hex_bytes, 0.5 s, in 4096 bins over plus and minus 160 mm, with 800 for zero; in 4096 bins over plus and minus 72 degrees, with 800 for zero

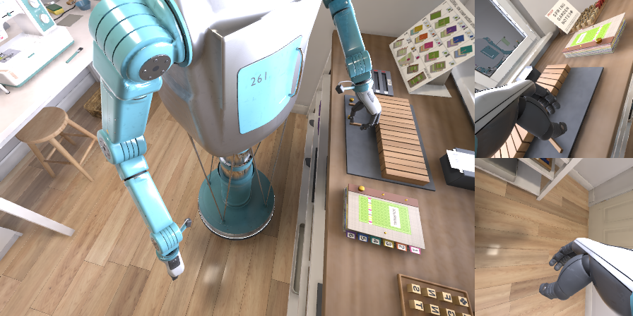R -240 845 122, -49 84 24, 40 46 -79, 40, tips 15 19 125, 21 74 125, 4 75 126. L 465 633 575, -1 100 -1, -75 0 66, 28, tips 15 -25 124, 24 -69 125, 6 -68 125. Base. Camera 1464, 0 84 55, 100 0 0

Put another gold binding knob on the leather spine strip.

80080080080080080093F8008008008008008008008008004699F68B98098045D8B55800800800800800800800800800800800800
